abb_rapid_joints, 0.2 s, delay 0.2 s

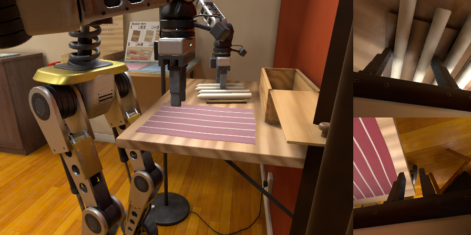R joints 57 36 -68 112 -114 100 -128, 383 -125 121, 0 0 -100, 28 -96 0, 28. L joints 29 86 -67 118 66 -58 69, 278 384 22, 1 0 -100, 52 -85 0, 83. Torso joints 445. Base. Camera 645 -569 271, -48 80 -35, 86 51 -1
T_ROB_R: MoveAbsJ [56.8,36.5,-68.4,112.4,-114.1,100.0,-127.7], vmax, fine, tool0;
T_ROB_R: g_MoveTo 28.2;
T_ROB_L: MoveAbsJ [28.6,86.0,-67.3,117.9,65.7,-58.4,69.4], vmax, fine, tool0;
T_ROB_L: g_MoveTo 83.0;
Set_torso [445.3];
Set_base [0.0,0.0,0.0];

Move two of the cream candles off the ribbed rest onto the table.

T_ROB_R: MoveAbsJ [56.8,36.4,-68.4,112.3,-114.1,100.0,-127.7], vmax, fine, tool0;
T_ROB_L: MoveAbsJ [28.3,85.5,-67.6,117.3,65.3,-58.0,69.4], vmax, fine, tool0;
Set_base [-0.2,0.0,0.0];
